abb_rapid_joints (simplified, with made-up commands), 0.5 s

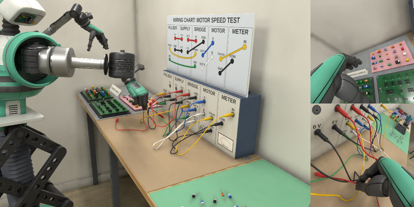R joints 91 45 -98 102 59 -108 155, 504 -262 92, 17 -2 -98, -10 -99 0, 0, tips 17 42 126, 20 51 126, 6 44 64, -9 41 57, -21 41 52. L joints 97 40 -61 108 65 -101 58, 512 113 353, 0 0 -100, -100 0 0, 96, tips 15 12 123, 21 -106 124, 4 -106 125, -13 -107 122, -28 -104 102. Torso joints 254. Base. Camera -320 -1164 510, 67 67 -31, 70 -71 -1
T_ROB_R: MoveAbsJ [91.0,45.3,-98.0,101.7,59.0,-108.4,154.8], v10, fine, tool0;
T_ROB_R: g_MoveTo 0.0;
T_ROB_R: Set_thumb [16.6,42.1,125.6];
T_ROB_R: Set_index [20.4,51.2,125.9];
T_ROB_R: Set_middle [6.3,43.8,64.2];
T_ROB_R: Set_ring [-9.4,41.1,57.1];
T_ROB_R: Set_little [-21.2,40.5,51.9];
T_ROB_L: MoveAbsJ [97.5,40.2,-61.2,107.7,65.2,-100.8,58.3], v10, fine, tool0;
T_ROB_L: g_MoveTo 96.0;
T_ROB_L: Set_thumb [15.1,12.0,123.1];
T_ROB_L: Set_index [21.1,-105.7,124.2];
T_ROB_L: Set_middle [4.0,-106.2,125.3];
T_ROB_L: Set_ring [-12.5,-106.9,121.6];
T_ROB_L: Set_little [-28.1,-104.4,102.2];
Set_torso [254.0];
Set_base [0.0,0.0,0.0];

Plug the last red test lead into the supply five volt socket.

T_ROB_R: MoveAbsJ [93.3,46.3,-98.3,103.8,60.8,-109.7,155.1], v40, fine, tool0;
T_ROB_R: Set_thumb [16.0,58.4,119.9];
T_ROB_R: Set_index [19.3,35.1,119.6];
T_ROB_R: Set_middle [6.3,44.3,63.1];
T_ROB_R: Set_ring [-10.2,42.6,56.0];
T_ROB_R: Set_little [-21.3,41.7,50.7];
T_ROB_L: MoveAbsJ [97.6,40.2,-61.2,107.7,65.3,-100.8,58.3], v10, fine, tool0;
